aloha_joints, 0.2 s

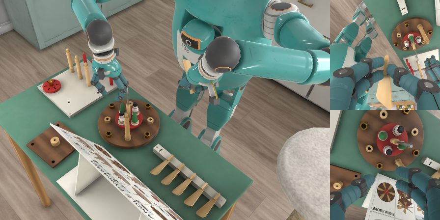R joints 94 43 -63 85 93 -97 -52, 508 -80 193, -3 6 -100, -40 92 7, 32, tips 0 -25 145, 12 24 146, -12 24 146. L joints 103 69 -66 87 -46 99 14, 432 174 337, -29 -41 -86, 81 -59 0, 1, tips 0 10 145, 12 -8 146, -12 -8 147. Torso joints 471. Base. Camera 1012 501 976, -54 -39 -75, -62 78 4
[1.793, 1.210, -1.148, 1.520, -0.805, 1.725, 0.239, 0.01, 0.000, 0.010, 0.145, 0.012, -0.008, 0.146, -0.012, -0.008, 0.147, 1.648, 0.754, -1.096, 1.479, 1.626, -1.688, -0.900, 0.25, 0.000, -0.025, 0.145, 0.012, 0.024, 0.146, -0.012, 0.024, 0.146, 0.471, 0.000, 0.000, 0.000]

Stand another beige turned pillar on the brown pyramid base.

[1.794, 1.211, -1.148, 1.522, -0.805, 1.726, 0.239, 0.00, 0.000, 0.001, 0.141, 0.012, -0.001, 0.143, -0.012, 0.002, 0.142, 1.596, 0.895, -1.059, 1.586, 1.646, -1.703, -0.939, 0.25, 0.000, -0.025, 0.145, 0.012, 0.024, 0.146, -0.012, 0.024, 0.146, 0.471, 0.000, 0.000, 0.000]
